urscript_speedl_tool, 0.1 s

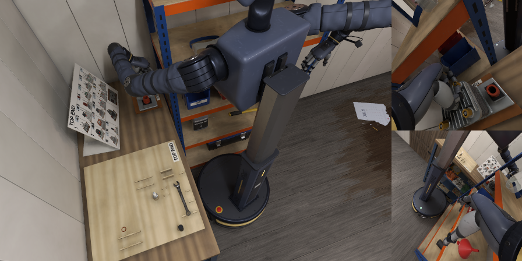R 576 893 955, 0 100 0, -88 0 -47, 96, tips 15 -12 123, 21 106 124, 4 106 125, -13 107 122, -28 104 102. L -313 966 1001, 0 100 0, -96 0 -28, 1, tips 21 -37 107, 18 -60 109, 6 -45 63, -10 -43 56, -22 -42 51. Base. Camera 1135, -3 83 55, 100 4 0

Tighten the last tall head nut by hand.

speedl(in_tool([0.000, 0.000, 0.000, 0.00, 0.00, 0.00]), a=5) # right
rq_move(0) # right
set_thumb([0.000, 0.000, 0.000]) # right
set_index([0.000, 0.000, 0.000]) # right
set_middle([0.000, 0.000, 0.000]) # right
set_ring([0.000, 0.000, 0.000]) # right
set_little([0.000, 0.000, 0.000]) # right
speedl(in_tool([0.000, 0.000, 0.000, 0.00, 0.00, 0.00]), a=5) # left
rq_move(255) # left
set_thumb([0.000, 0.000, 0.000]) # left
set_index([0.000, 0.000, 0.000]) # left
set_middle([0.000, 0.000, 0.000]) # left
set_ring([0.000, 0.000, 0.000]) # left
set_little([0.000, 0.000, 0.000]) # left
set_base([0.000, 0.000, 0.00])
